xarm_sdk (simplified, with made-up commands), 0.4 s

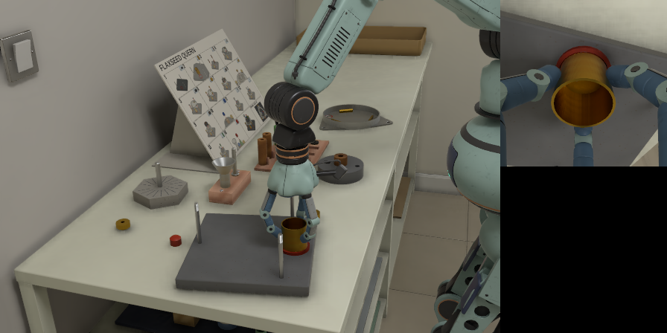R 369 420 66, -1 1 -100, 9 100 1, 44, tips 0 -30 146, 26 15 146, -26 15 146. Base. Camera 88 1356 647, 33 -85 -41, -94 -34 -5
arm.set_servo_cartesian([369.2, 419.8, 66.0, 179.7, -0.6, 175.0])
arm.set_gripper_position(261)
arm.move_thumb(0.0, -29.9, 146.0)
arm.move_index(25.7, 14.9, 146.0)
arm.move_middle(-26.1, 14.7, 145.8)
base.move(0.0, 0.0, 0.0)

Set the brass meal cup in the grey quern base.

arm.set_servo_cartesian([369.2, 419.8, 63.0, 179.6, -0.5, 175.0])
arm.set_gripper_position(172)
arm.move_thumb(0.0, -18.9, 142.5)
arm.move_index(10.9, 6.7, 140.5)
arm.move_middle(-11.6, 6.3, 139.9)
